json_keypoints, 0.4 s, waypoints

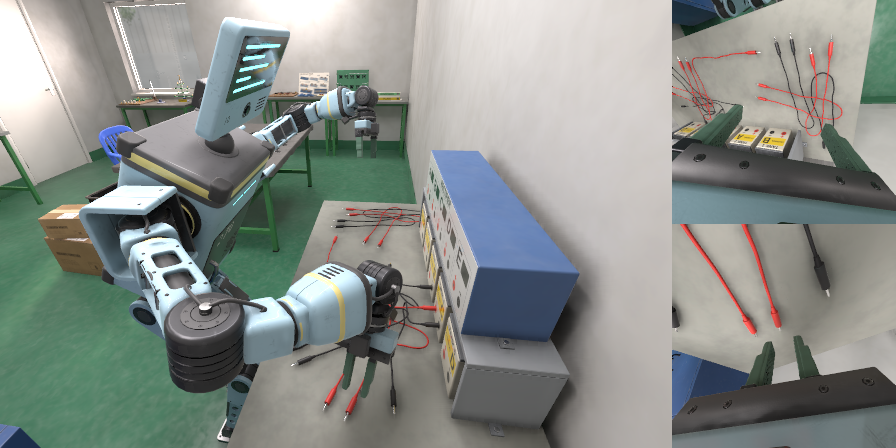R 503 -370 869, -15 -47 -87, 95 -32 0, 28. L 476 423 1071, 4 -34 -94, 38 88 -30, 110. Base. Camera 529 -728 1444, -13 85 -51, 99 14 -3
{"right": {"points": [521.3, -313.8, 974.0, 480.4, -362.3, 869.4, 525.6, -377.3, 869.6]}, "left": {"points": [470.3, 463.7, 1183.5, 500.2, 480.0, 1051.4, 451.1, 366.0, 1090.1]}, "base": [0.0, 0.0, 0.000]}

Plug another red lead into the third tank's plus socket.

{"right": {"points": [516.2, -312.5, 917.0, 473.1, -362.8, 814.2, 517.9, -379.1, 814.5]}, "left": {"points": [470.6, 463.8, 1182.1, 500.3, 480.2, 1049.9, 451.3, 366.2, 1088.8]}, "base": [0.1, 0.0, 0.000]}
